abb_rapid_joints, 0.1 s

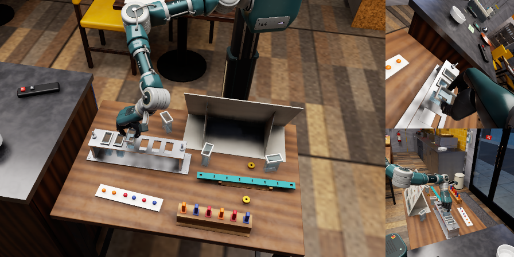R joints 49 82 -67 92 53 -95 120, 390 -572 142, -6 2 -100, -32 -95 0, 17, tips 15 24 124, 15 67 125, 6 45 63, -10 42 56, -22 42 51. Torso joints 794. Base. Camera 1212 -525 1099, -64 14 -75, 18 98 4
MoveAbsJ [49.1,81.8,-66.8,91.7,53.4,-94.7,120.4], vmax, fine, tool0;
g_MoveTo 17.0;
Set_thumb [15.4,23.8,124.2];
Set_index [14.7,66.7,125.4];
Set_middle [6.5,44.8,62.8];
Set_ring [-9.9,42.3,55.9];
Set_little [-21.9,41.8,50.7];
Set_torso [794.2];
Set_base [0.0,0.0,0.0];

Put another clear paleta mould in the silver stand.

MoveAbsJ [46.7,82.5,-67.8,92.8,52.3,-90.6,124.2], vmax, fine, tool0;
g_MoveTo 1.6;
Set_thumb [16.2,35.9,121.5];
Set_index [17.2,54.6,122.3];
Set_ring [-10.4,41.7,56.5];
Set_little [-21.5,41.9,50.5];
Set_base [0.0,0.1,0.0];
